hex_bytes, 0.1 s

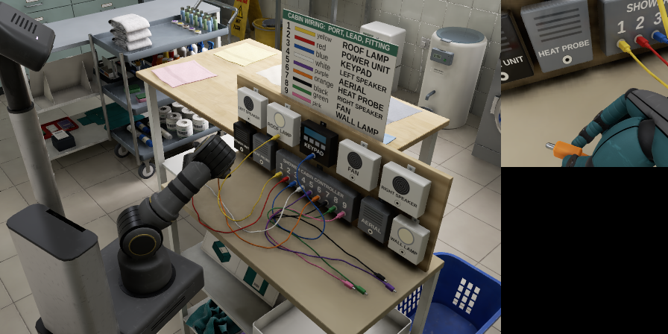R -120 983 1415, -22 66 72, 97 24 8, 2, tips 13 28 104, 14 48 105, 5 37 55. Base. Camera 1054, 0 56 83, 100 1 0

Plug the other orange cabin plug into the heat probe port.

86B88082878786A958FFF800800800800800800800800800800800800
